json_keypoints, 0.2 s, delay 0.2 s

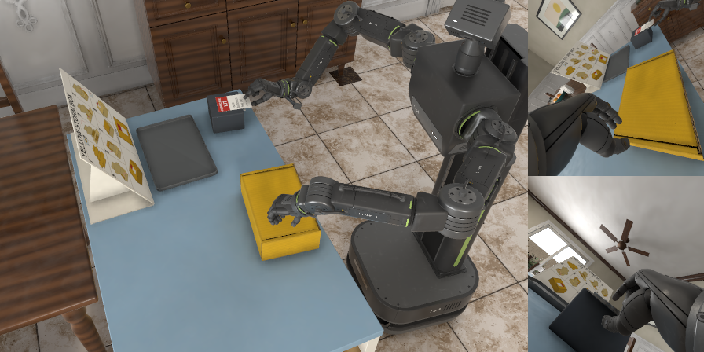R 581 -370 895, 90 13 -41, 40 6 91, 17, tips 12 19 104, 13 60 105, 5 37 62, -8 34 55, -18 33 50. L 615 216 977, 0 0 -100, -64 77 0, 24, tips 13 -21 105, 18 -57 105, 4 -57 106, -10 -58 102, -23 -60 92. Base. Camera 865 989 2046, -16 -65 -74, -97 25 -1
{"right": {"points": [472.5, -385.1, 943.9, 573.6, -371.0, 878.3, 588.5, -368.9, 912.0], "thumb": [12.4, 18.6, 104.1], "index": [12.9, 59.6, 105.5], "middle": [5.3, 36.7, 62.1], "ring": [-8.1, 33.8, 55.5], "little": [-18.3, 32.7, 50.3]}, "left": {"points": [615.1, 216.3, 1097.0, 600.9, 233.3, 977.0, 628.9, 199.5, 977.0], "thumb": [13.0, -20.8, 104.6], "index": [17.6, -57.2, 105.3], "middle": [3.7, -57.5, 105.7], "ring": [-10.2, -58.1, 102.2], "little": [-23.2, -59.8, 91.9]}, "base": [0.0, 0.0, 0.000]}

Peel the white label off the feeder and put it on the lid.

{"right": {"points": [478.3, -385.5, 944.5, 579.6, -371.8, 878.9, 594.4, -369.8, 912.5], "thumb": [12.3, 18.6, 104.1], "index": [12.8, 59.8, 105.5], "middle": [5.3, 36.7, 62.2], "ring": [-8.2, 33.8, 55.5], "little": [-18.1, 32.8, 50.4]}, "left": {"points": [614.9, 216.5, 1097.4, 600.7, 233.4, 977.4, 628.9, 199.4, 977.4], "thumb": [13.1, -20.5, 104.7], "index": [17.6, -56.7, 105.0], "middle": [3.7, -57.4, 105.7], "ring": [-10.2, -58.7, 102.2], "little": [-23.1, -59.7, 91.8]}, "base": [0.0, 0.1, 0.000]}
